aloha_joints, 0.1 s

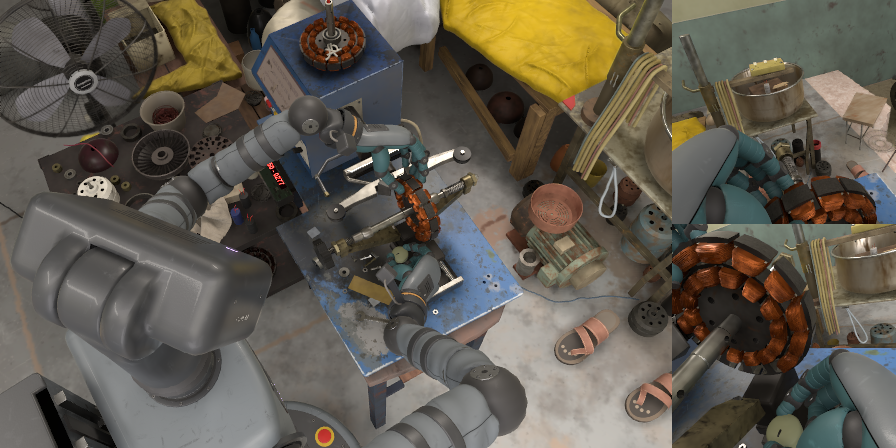R joints 75 5 -136 84 -23 -44 -163, 451 138 730, 7 81 -58, 100 -9 0, 10, tips 14 31 124, 15 67 125, 6 44 63, -10 42 56, -22 42 51. L joints 23 41 -9 103 64 -66 18, 504 182 874, 6 -50 -86, -98 12 -14, 25, tips 15 -28 123, 19 -68 125, 4 -68 126, -12 -67 122, -27 -64 109. Torso joints 663. Camera 114 -250 1747, 24 44 -87, 81 -58 -7
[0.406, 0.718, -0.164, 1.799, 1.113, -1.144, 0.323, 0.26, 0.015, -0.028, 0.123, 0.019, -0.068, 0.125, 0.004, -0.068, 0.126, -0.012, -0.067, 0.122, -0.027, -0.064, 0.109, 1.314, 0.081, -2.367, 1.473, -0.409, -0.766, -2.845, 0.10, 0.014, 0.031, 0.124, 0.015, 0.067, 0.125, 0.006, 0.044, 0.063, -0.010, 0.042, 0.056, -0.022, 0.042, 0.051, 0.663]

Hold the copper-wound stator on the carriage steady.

[0.403, 0.720, -0.162, 1.802, 1.113, -1.146, 0.326, 0.11, 0.019, -0.064, 0.107, 0.020, -0.044, 0.117, 0.005, -0.054, 0.121, -0.012, -0.060, 0.120, -0.027, -0.064, 0.109, 1.234, 0.008, -2.315, 1.507, -0.195, -1.088, -2.917, 0.00, 0.020, 0.071, 0.103, 0.022, 0.029, 0.106, 0.006, 0.045, 0.063, -0.010, 0.044, 0.055, -0.022, 0.042, 0.051, 0.663]
